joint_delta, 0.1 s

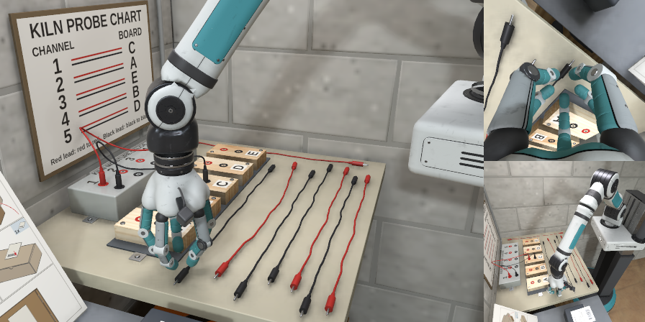R joints -42 46 98 1 36 48, 468 369 44, -1 0 -100, 99 -11 -1, 34, tips 0 -25 146, 24 -8 147, 15 20 146, -15 20 146, -24 -8 147. Torso joints 767. Base. Camera 34 858 468, 50 -78 -38, -84 -54 0

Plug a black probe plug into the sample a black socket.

R493518496500485507501t500500500i500500500m500500500r500500500l499500500 B500500500
